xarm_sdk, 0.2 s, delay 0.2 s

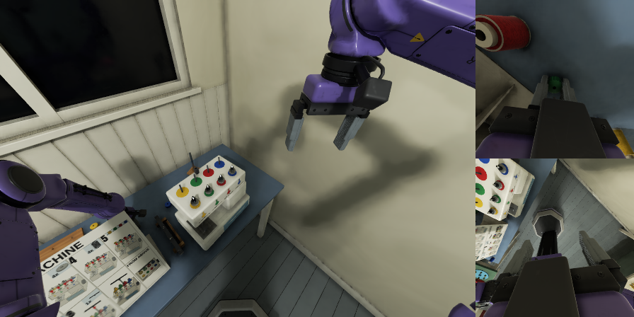R 389 -169 1267, 0 0 -100, 0 -100 0, 94. L 451 459 736, 0 0 -100, 100 -8 0, 28. Base. Camera 133 -2 1465, 73 -2 -68, -3 -100 0
right.set_servo_cartesian([388.9, -169.4, 1267.3, -179.9, -0.1, 0.1])
right.set_gripper_position(850)
left.set_servo_cartesian([450.5, 458.6, 736.3, -179.9, 0.0, 85.2])
left.set_gripper_position(250)
base.move(0.0, 0.0, 0.0)

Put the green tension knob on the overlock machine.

right.set_servo_cartesian([389.0, -169.3, 1267.3, -179.9, -0.1, 0.0])
left.set_servo_cartesian([460.9, 439.9, 804.6, -180.1, -0.1, 85.7])
left.set_gripper_position(160)
